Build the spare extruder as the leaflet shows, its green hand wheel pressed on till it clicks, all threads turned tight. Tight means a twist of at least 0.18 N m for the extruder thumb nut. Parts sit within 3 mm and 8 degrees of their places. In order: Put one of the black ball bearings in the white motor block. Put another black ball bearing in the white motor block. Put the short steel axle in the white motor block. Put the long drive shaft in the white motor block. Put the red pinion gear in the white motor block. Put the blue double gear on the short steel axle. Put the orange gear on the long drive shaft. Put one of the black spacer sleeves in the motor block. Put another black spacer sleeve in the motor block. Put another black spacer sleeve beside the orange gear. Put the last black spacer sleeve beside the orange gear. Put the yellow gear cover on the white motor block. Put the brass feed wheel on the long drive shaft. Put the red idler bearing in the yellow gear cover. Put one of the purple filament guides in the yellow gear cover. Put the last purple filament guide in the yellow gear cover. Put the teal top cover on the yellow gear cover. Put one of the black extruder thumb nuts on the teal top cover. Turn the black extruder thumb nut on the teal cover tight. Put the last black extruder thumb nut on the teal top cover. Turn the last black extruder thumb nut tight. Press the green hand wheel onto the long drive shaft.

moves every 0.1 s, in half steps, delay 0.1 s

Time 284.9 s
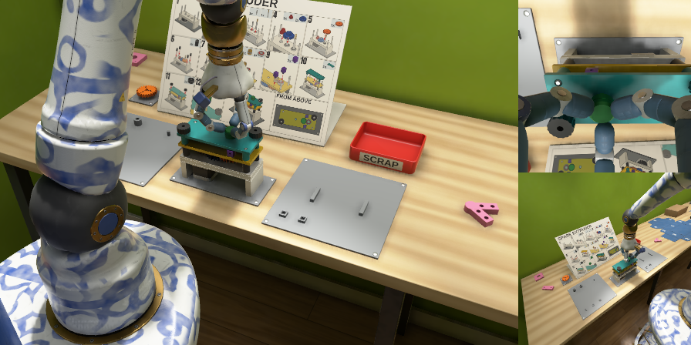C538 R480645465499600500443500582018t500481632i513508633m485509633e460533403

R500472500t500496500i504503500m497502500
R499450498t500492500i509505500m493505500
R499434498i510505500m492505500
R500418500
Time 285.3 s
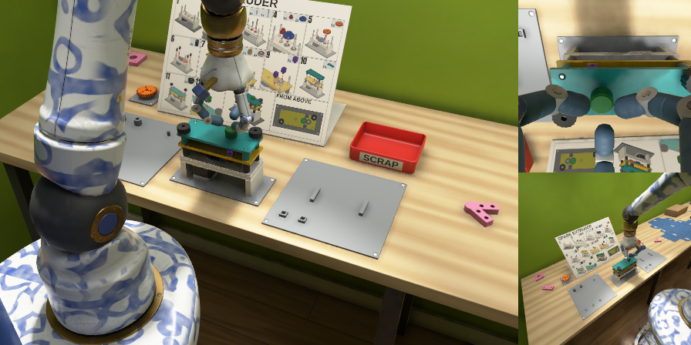C538 R480640464499600500443500582027t500476632i517510632m482510633e458532400

R500410500i504502500
R500412500
R499422498
R500440500
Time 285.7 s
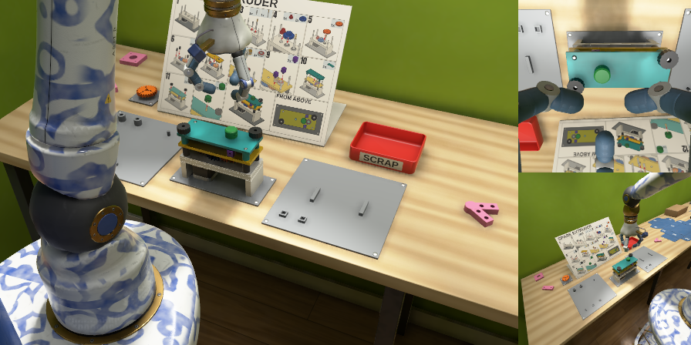C538 R480622464499600500443500582040t500472632i524513633m476514633e453529394

R500456500
R500478500
R500492500
hold
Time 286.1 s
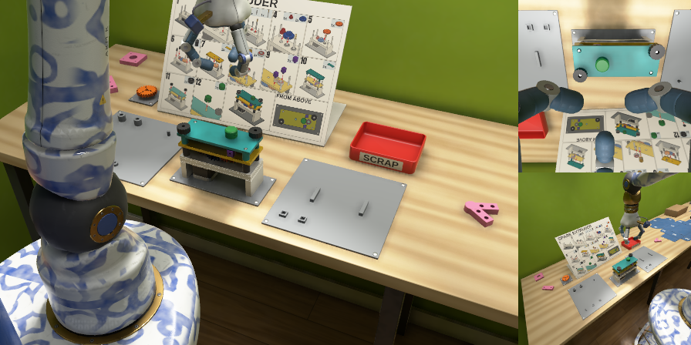C538 R480613464499600500443500582040t500472632i524514633m475514633e451529391

hold
hold
hold
hold
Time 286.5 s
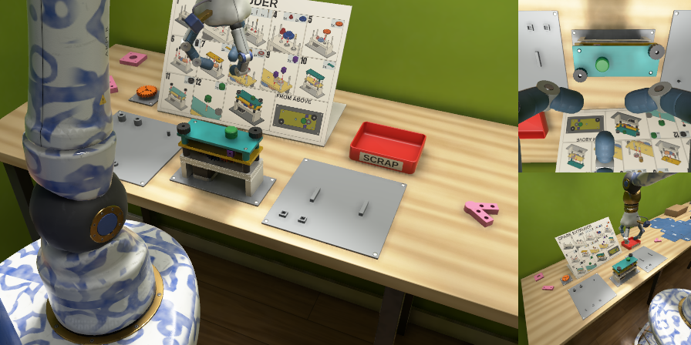C538 R480613464499600500443500582040t500472632i524514633m475514633e451529391

hold
hold
hold
hold
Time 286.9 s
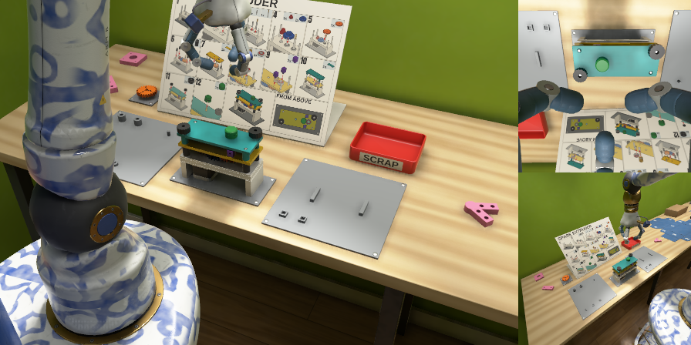C538 R480613464499600500443500582040t500472632i524514633m475514633e451529391

done
